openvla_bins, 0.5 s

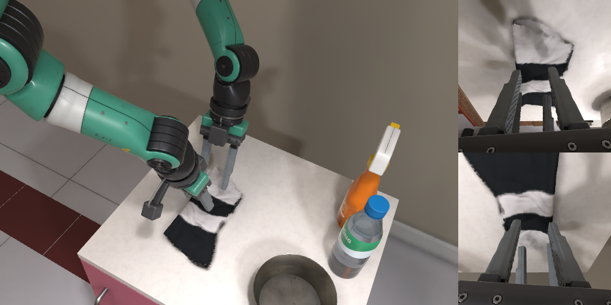R -59 90 812, 14 42 90, -80 -49 35, 38. L -31 54 848, -18 86 48, 93 30 -19, 38. Base. Camera 1451, 7 -67 -74

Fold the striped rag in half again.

128 128 128 128 128 128 121 128 128 128 128 128 128 120 128 137 112
